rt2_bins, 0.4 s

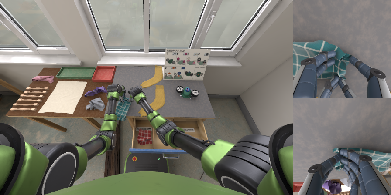R 604 150 784, 1 34 -94, -100 3 0, 0, tips 0 -8 144, 12 3 146, -12 3 147. L 624 218 778, 0 -1 -100, 98 -19 0, 34, tips 0 27 145, 12 -24 147, -12 -25 147. Base. Head 0 57. Camera 103 1 1601, 54 0 -84, 0 -100 0

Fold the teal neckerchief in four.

0 128 128 128 128 128 128 255 128 128 128 128 128 128 128 128 128 123 129 128 128 130 128 213 128 125 128 128 130 128 128 130 128 128 128 128 128 128
